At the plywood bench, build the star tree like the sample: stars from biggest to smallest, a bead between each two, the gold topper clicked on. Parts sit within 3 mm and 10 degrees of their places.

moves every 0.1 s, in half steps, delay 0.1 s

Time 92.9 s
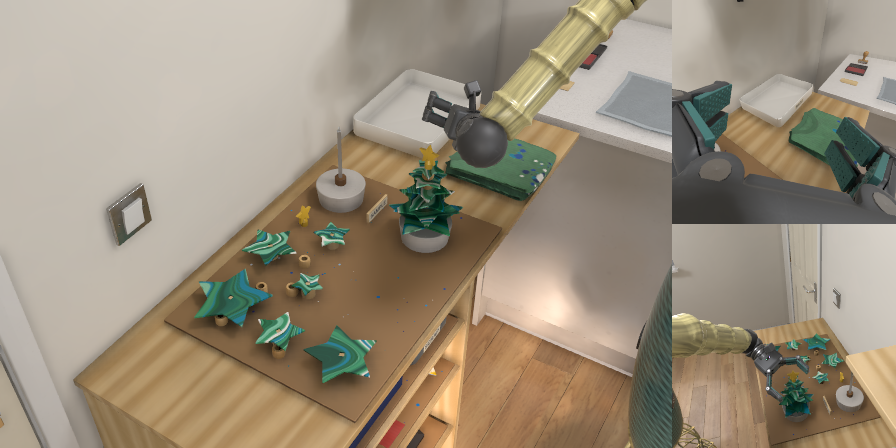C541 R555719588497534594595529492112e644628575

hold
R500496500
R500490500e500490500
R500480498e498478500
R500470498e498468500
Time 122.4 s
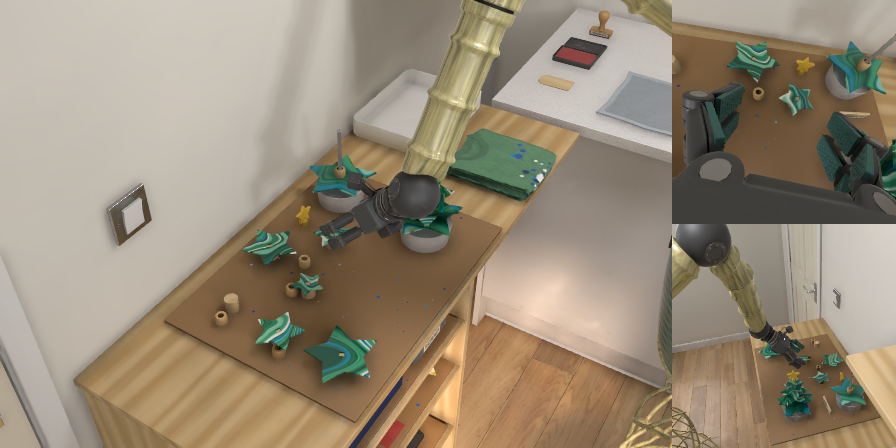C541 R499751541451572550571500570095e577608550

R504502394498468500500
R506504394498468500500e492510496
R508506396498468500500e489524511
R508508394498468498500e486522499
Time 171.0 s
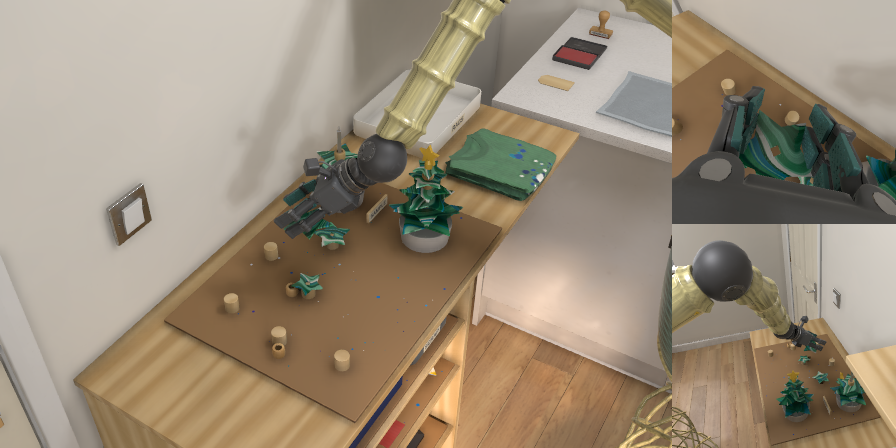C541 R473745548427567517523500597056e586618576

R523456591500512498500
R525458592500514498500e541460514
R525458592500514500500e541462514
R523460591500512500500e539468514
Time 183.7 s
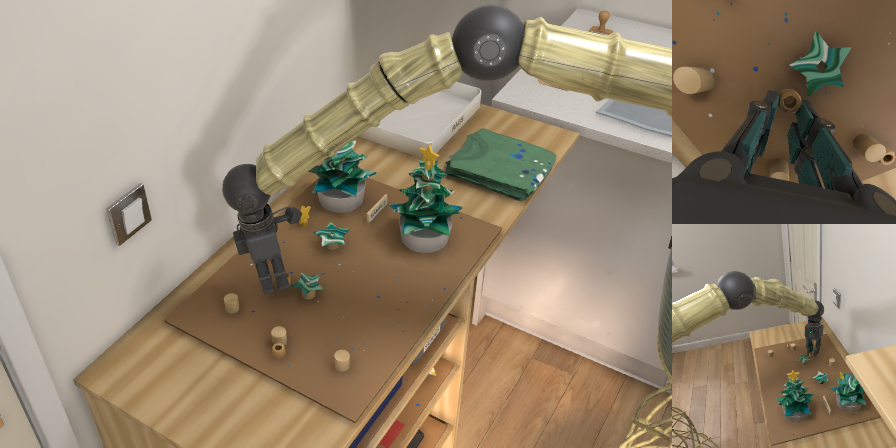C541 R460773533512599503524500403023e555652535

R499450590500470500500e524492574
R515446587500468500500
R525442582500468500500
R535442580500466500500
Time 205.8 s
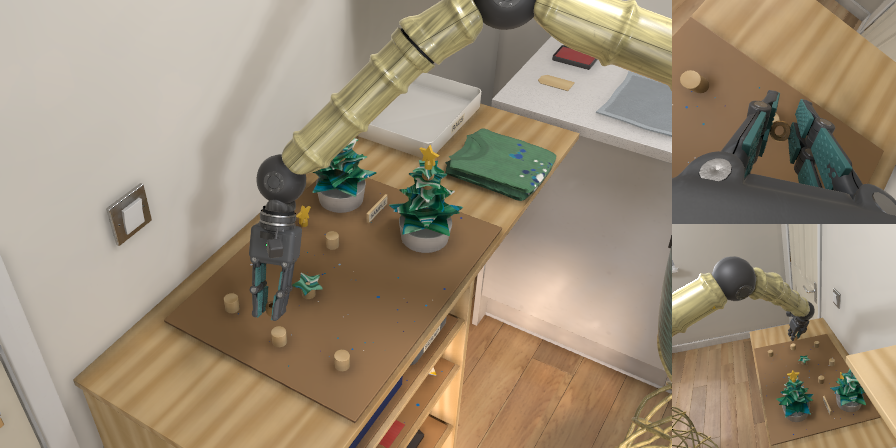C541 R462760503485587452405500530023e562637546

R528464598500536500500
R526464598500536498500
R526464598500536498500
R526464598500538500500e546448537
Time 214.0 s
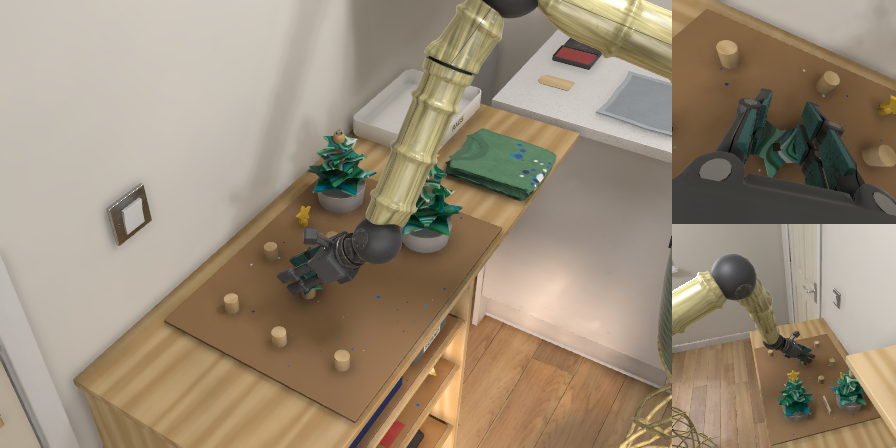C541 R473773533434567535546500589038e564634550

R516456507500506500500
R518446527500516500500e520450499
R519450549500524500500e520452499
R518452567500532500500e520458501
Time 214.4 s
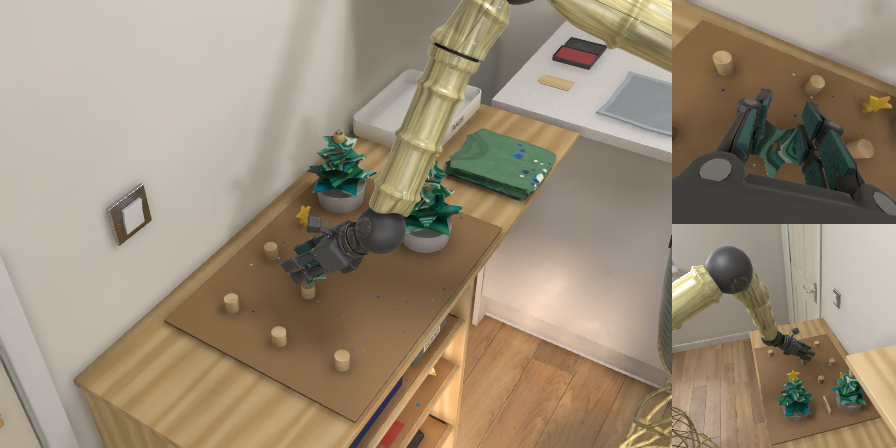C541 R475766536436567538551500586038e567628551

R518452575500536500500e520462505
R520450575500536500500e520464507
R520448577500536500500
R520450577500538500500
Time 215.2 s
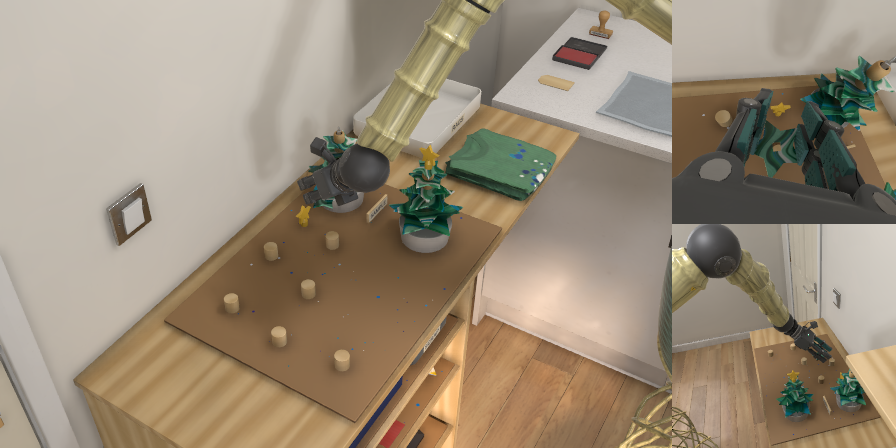C541 R484744568464567565587500548038e577613556

R520450575502538500500e517486513
R518454573502538500500e513492513
R518456573500536500500e513496519
R520460575500536500500
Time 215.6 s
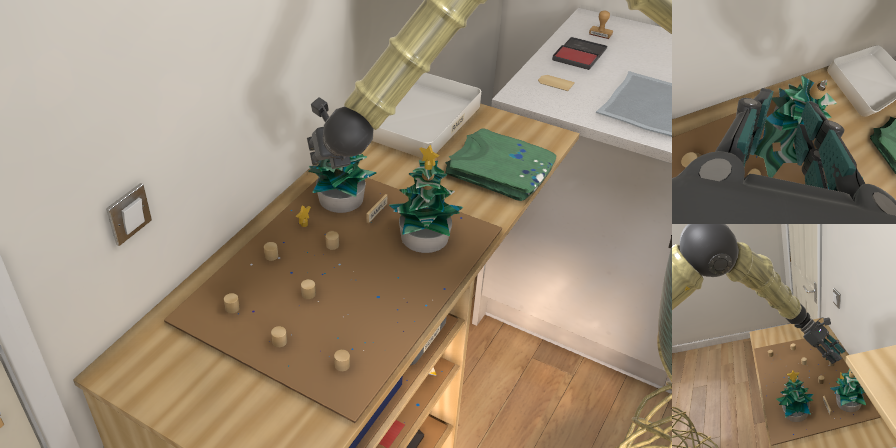C541 R489734584483567572597500522038e581610561

R522466575500536500500
R520476573502534500500
R516486567502532500500
R513502553502528500500
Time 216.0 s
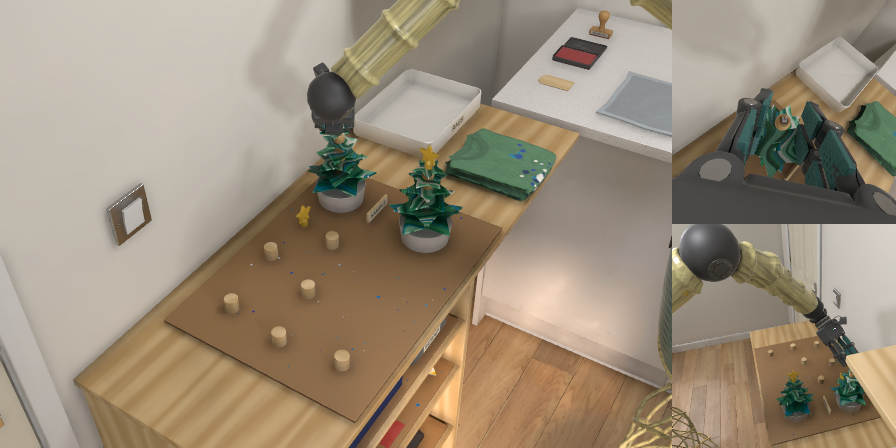C541 R493726601503567574600500496038e584611566

R510514541500520500500
R507520524502512500500
R503524510
R502516500
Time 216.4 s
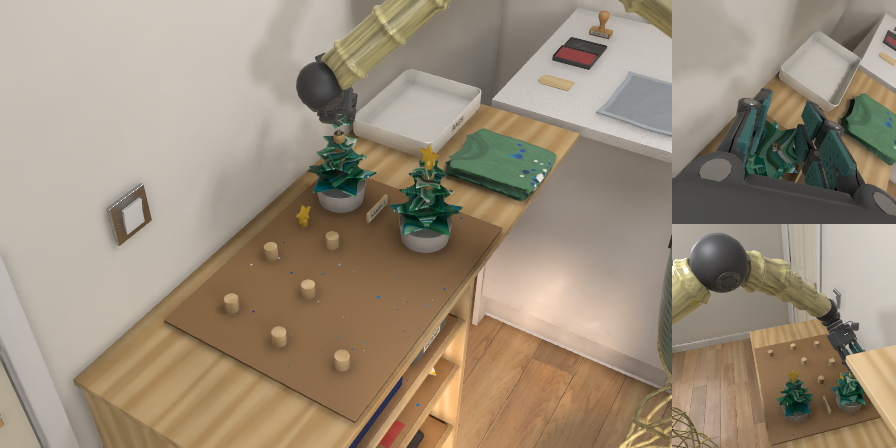C541 R496729610515567573598500480038e582617569

hold
hold
hold
hold
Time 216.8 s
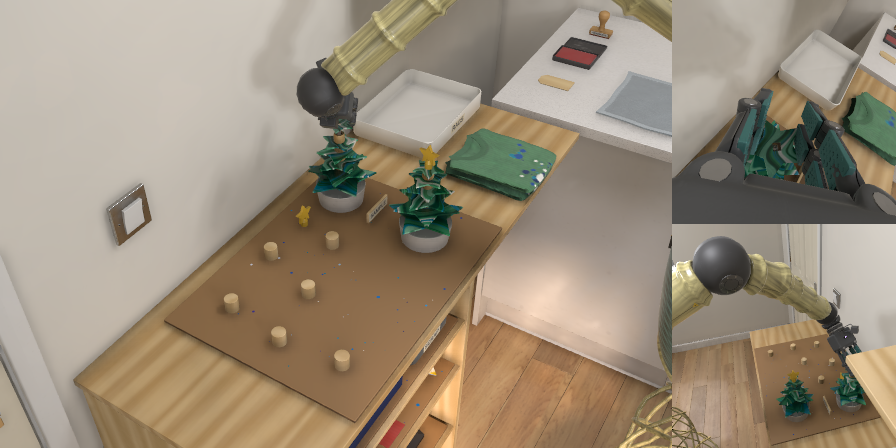C541 R496731610515567573598500479038e581618569

R500504500
R500508500
R500510500
R500510500
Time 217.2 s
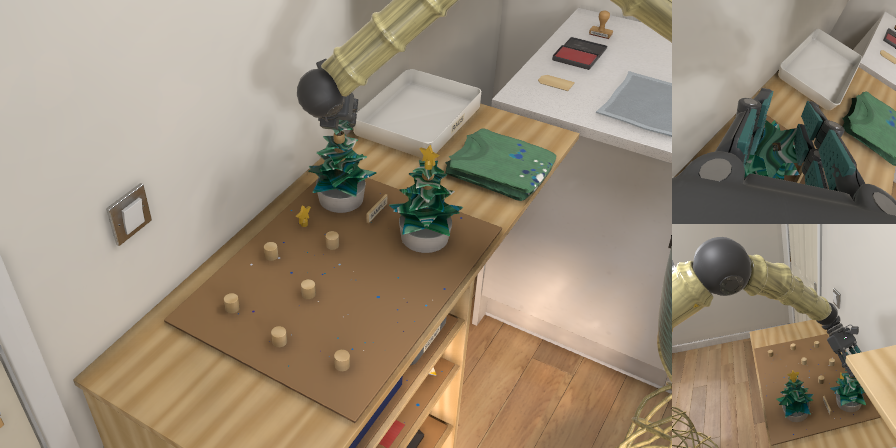C541 R496732610515567573598500479038e581619569

R500510498
R500510498
R500510500
R500510500
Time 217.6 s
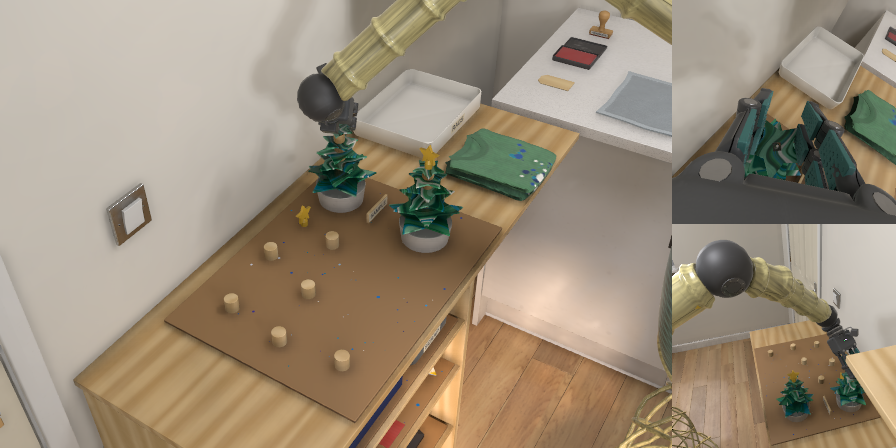C541 R496734610515567573598500479038e580620569

hold
hold
hold
hold
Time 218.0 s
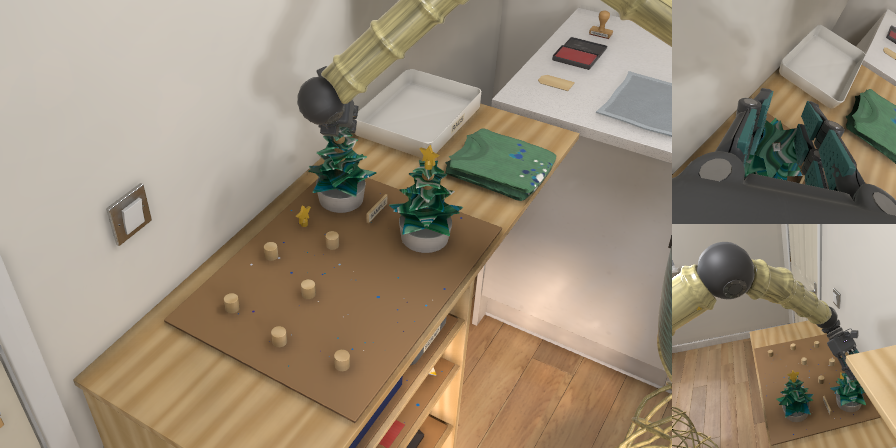C541 R496736610515567573598500479038e580621569

R500500500500500500515
hold
hold
hold
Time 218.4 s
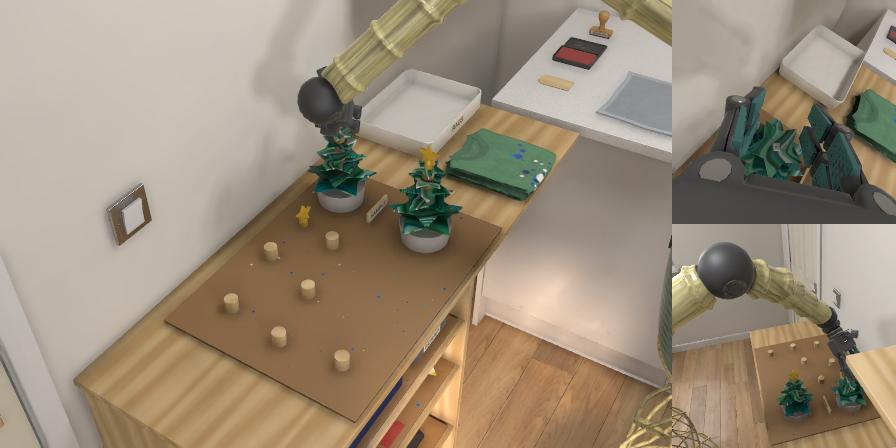C541 R496736610515567573598500479053e580621570

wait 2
R497484480
R492468459500502500500
R481462443498506500500
R474472436498512500487
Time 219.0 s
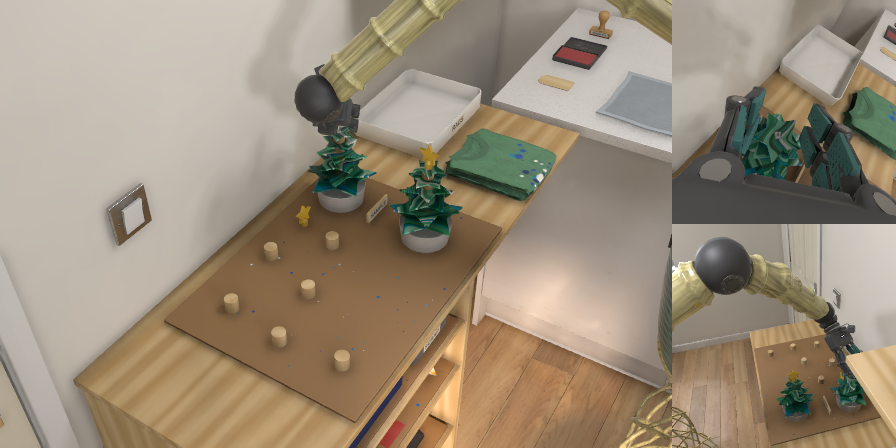C541 R495731605516567573598500478053e580619567

R463500444496522500500
R455532453496530502500
R450562457496534502500
R450580457496534502500
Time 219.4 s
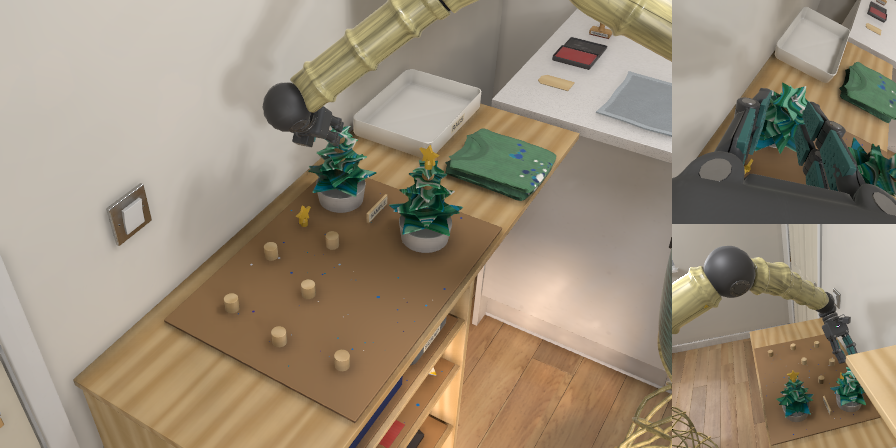C541 R486733593528569567592500461040e572626561

R454588457496532502500
R460590462498528504500
R472586472500520504500
R483576485500514502500
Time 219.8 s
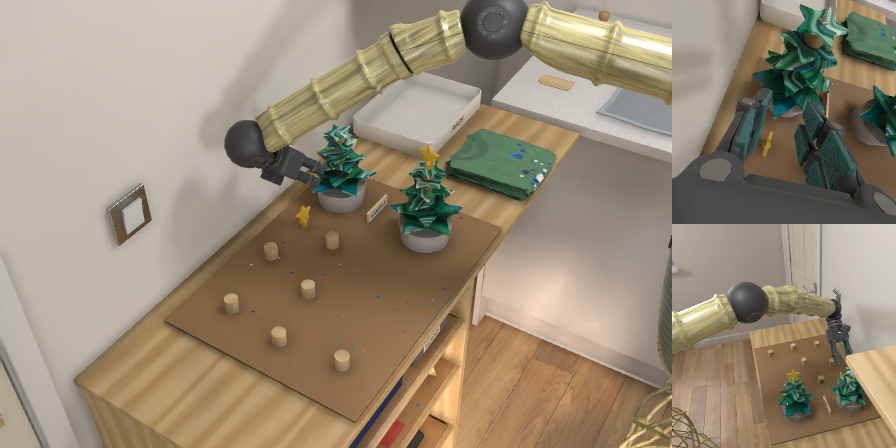C541 R476753585542571556580500441040e560654552

R492558494500508502500
R498540498
R500518500
hold
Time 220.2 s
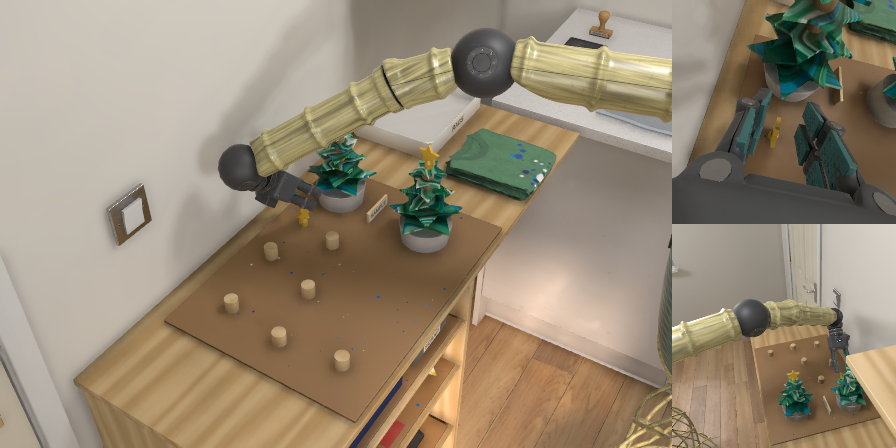C541 R475764583544572554577500436040e557670548

hold
R500514502
R502530504
R502536504
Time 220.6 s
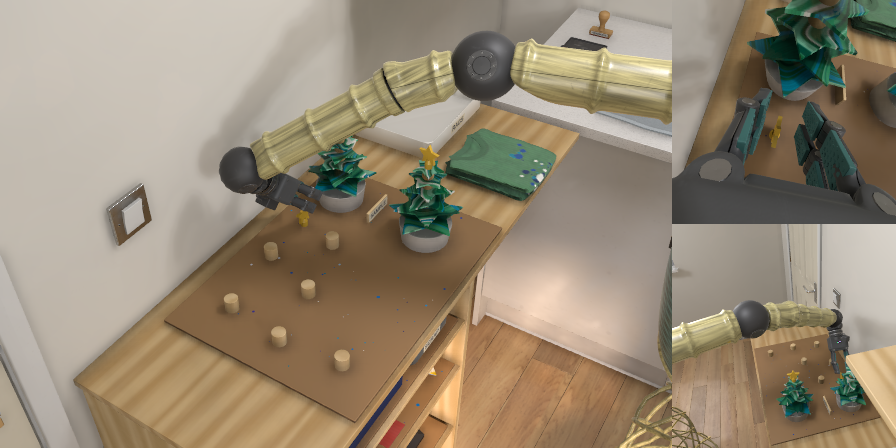C541 R475766584544572554577500437040e557671548

R500528502500498500500
R502522500
R502514500
hold
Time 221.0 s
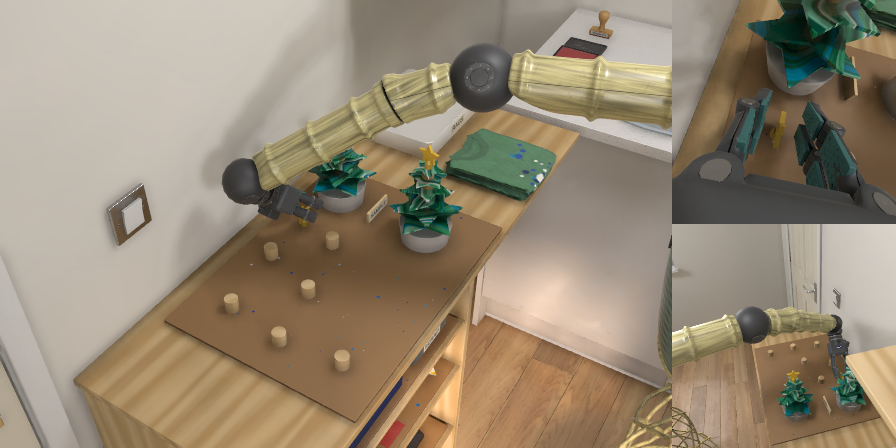C541 R475772584544572554578500437040e557676548

R500502500
R500500500500500500460
hold
hold
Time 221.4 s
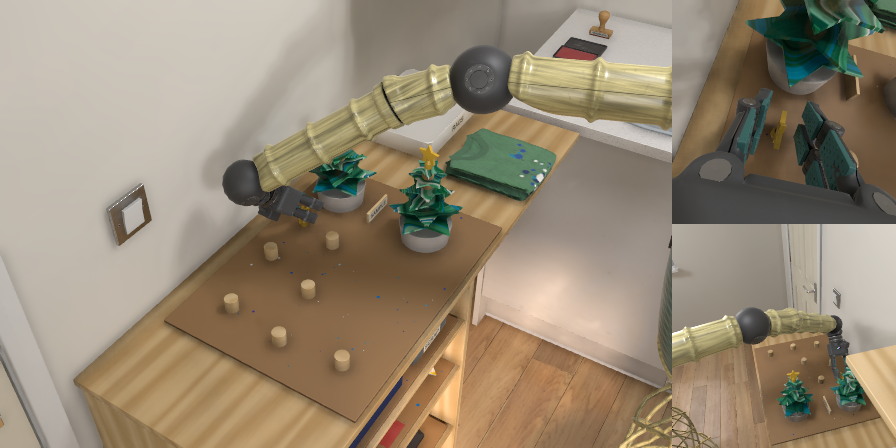C541 R475773584544572554578500437032e557677548

hold
hold
hold
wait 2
R502476498
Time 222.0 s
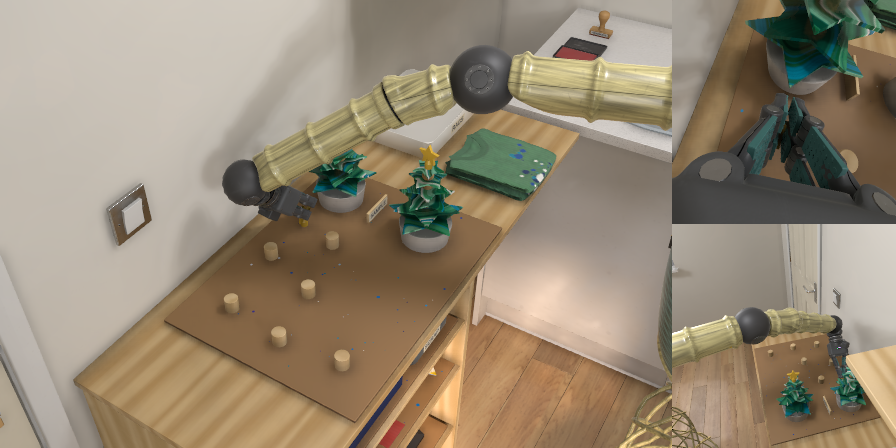C541 R475773584544572554578500437005e557677548

R506450498500496500500
R520426497500490500500e515394523
R536414494500484500500e524366529
R546406499498478500500e536354532
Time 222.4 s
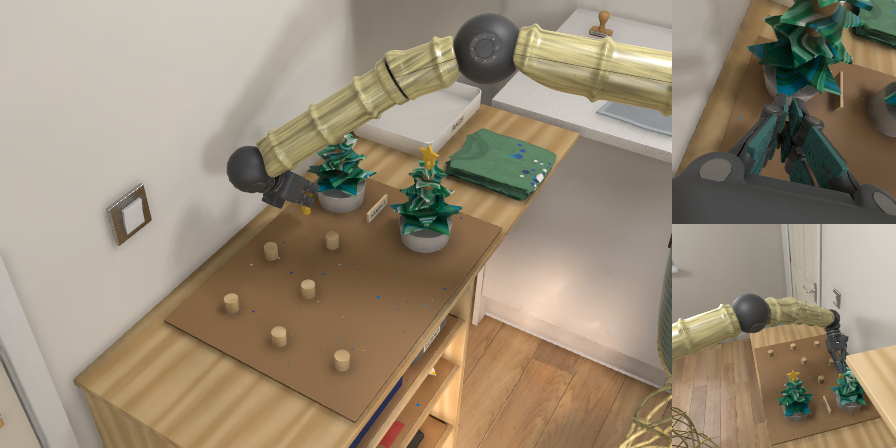C541 R478761584540572557581501442005e558664551

R548406503498474498500e546362531
R547406511498472498500
R543406517498470498500
R538414528500468498500
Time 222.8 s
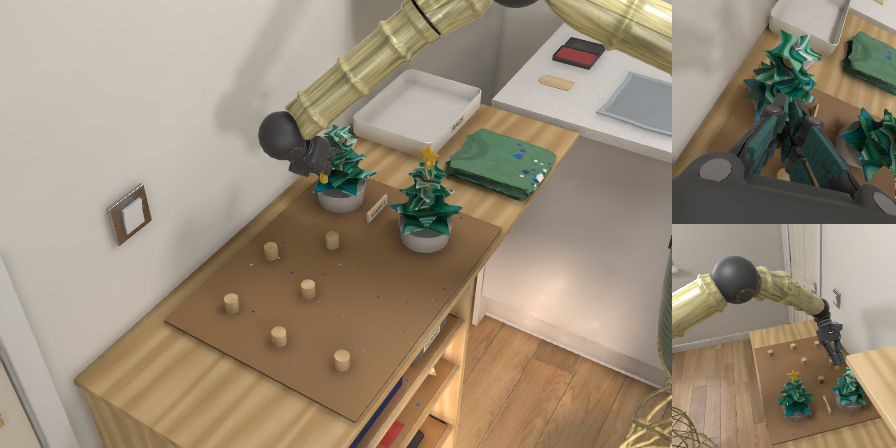C541 R488741585527572564592500460005e568633557

R530424538500466500500
R519438547500464500500
R511450555500464498500
R505460556500466498500
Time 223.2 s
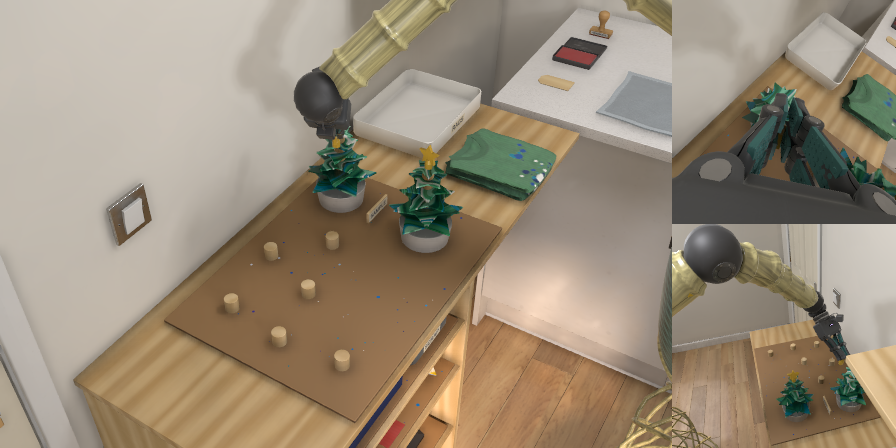C541 R494725593509572569599500486005e581613564

R503468552500470500500
R502480542500476500500
R502496532500482500500
R499512518500488500500
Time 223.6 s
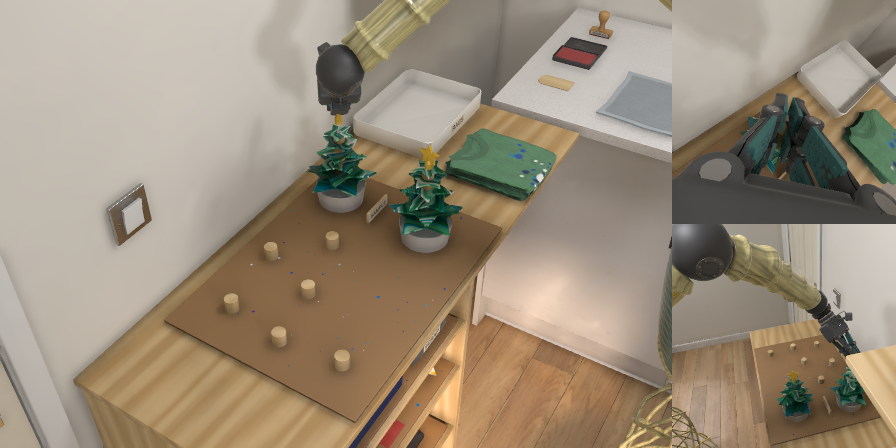C541 R495720604495572569600500507005e591606572

R500522508500494500500
R500516502
hold
hold
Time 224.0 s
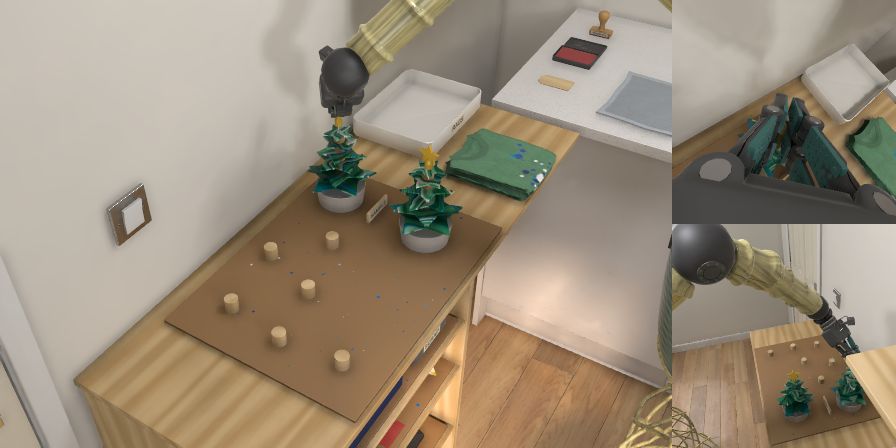C541 R494723606492572569599500511005e592607574

hold
hold
R500502498
R500506498
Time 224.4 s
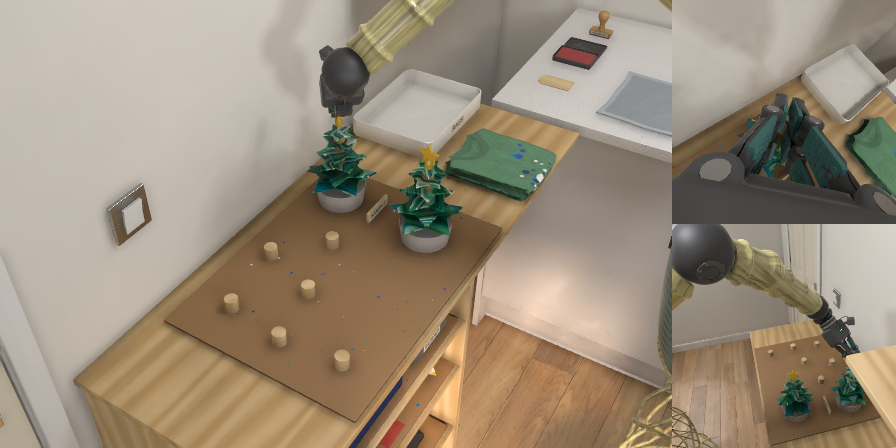C541 R495723606492572569599500511005e592607574

R500510498
R500510500
R500510500
R500510500
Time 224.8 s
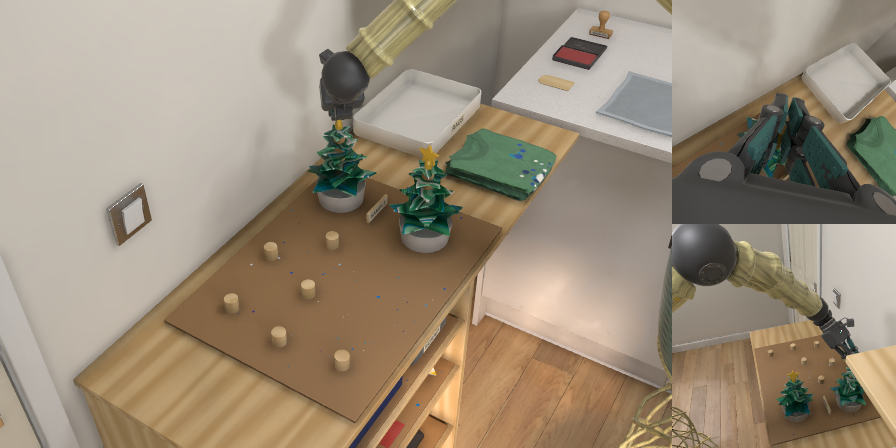C541 R495725606493572569599500511005e592608574

R500512500
R500510498
R500510498
R500516500
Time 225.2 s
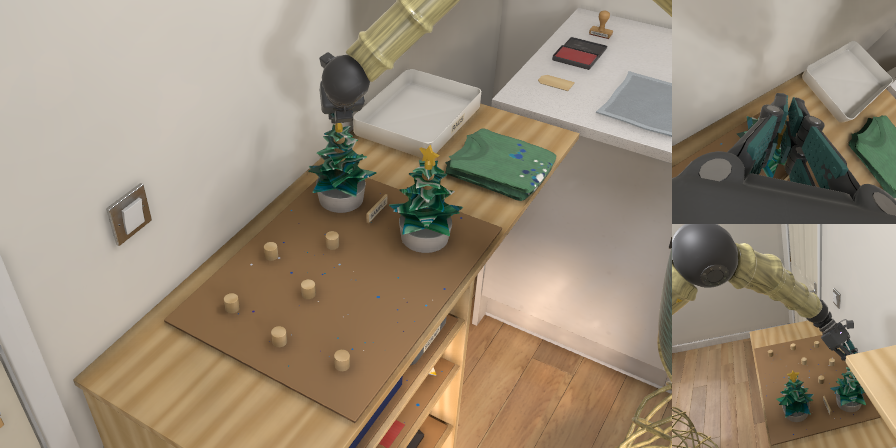C541 R495727606492572569599500511005e591609574

R500520500
R500524500
R498502500500500500500
hold
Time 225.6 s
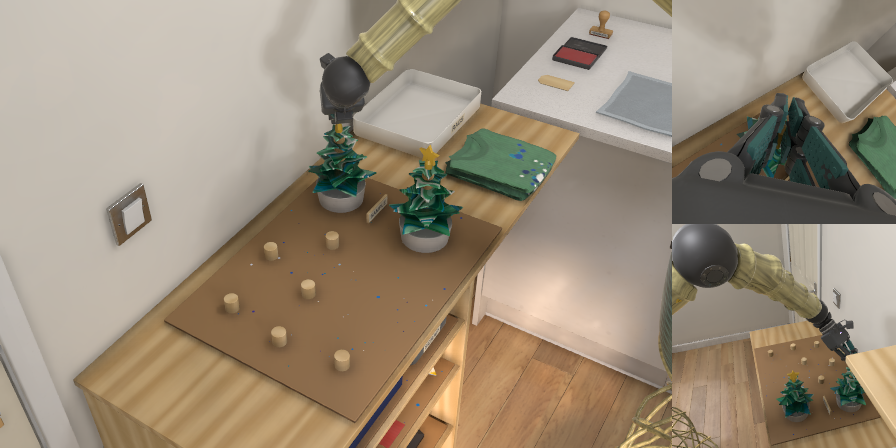C541 R495727606492571570599500511005e590609574

hold
R500502500
hold
hold
R500498500
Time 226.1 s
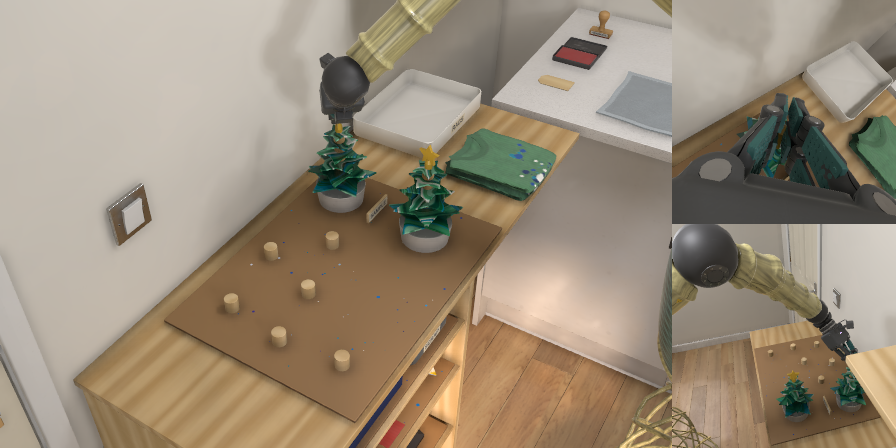C541 R494727606492572569599500511005e591609574

R500494500
hold
R500494500500498500500
hold
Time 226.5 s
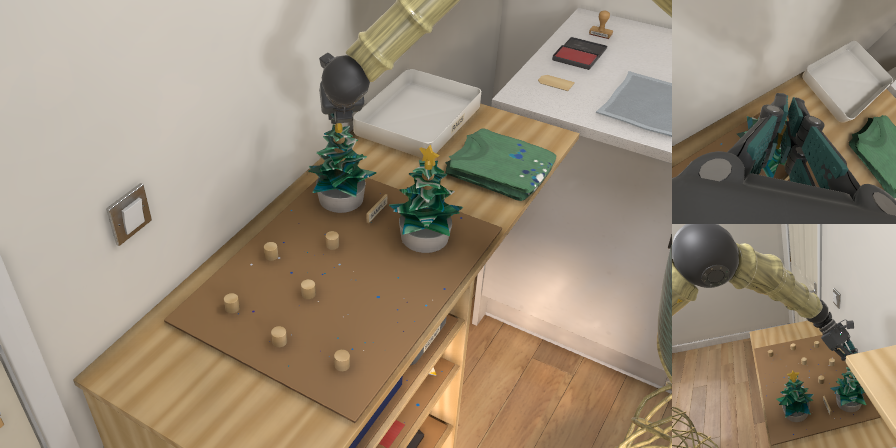C541 R494727606492572569599500511005e591609574

R500494498500500500500
hold
hold
hold
R502498498
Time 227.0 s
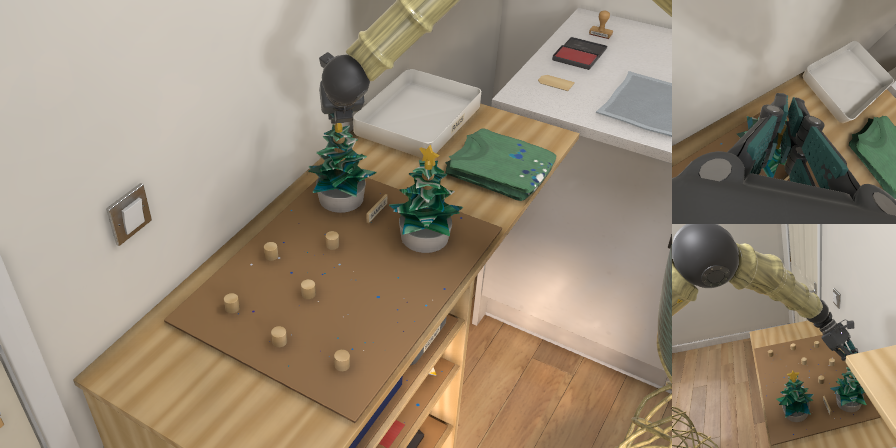C541 R494727606492572569599500511005e591609574

hold
hold
hold
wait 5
R500498500500500500522
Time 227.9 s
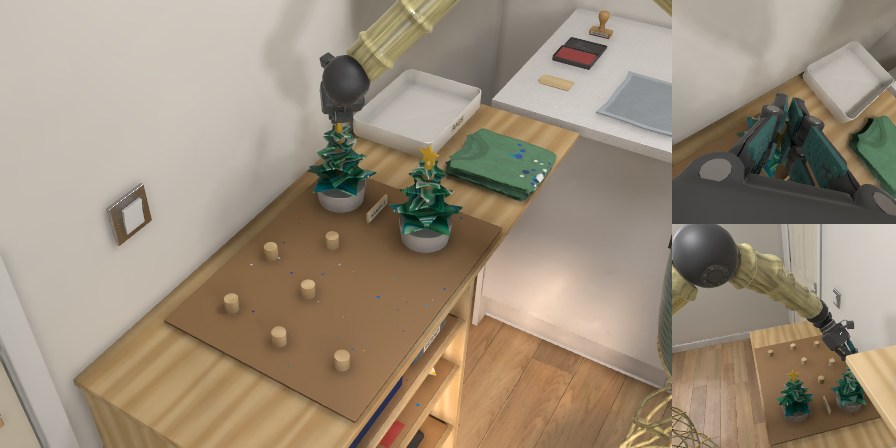C541 R495727606492572569599500511005e591609574

hold
R500500498
hold
R500490492
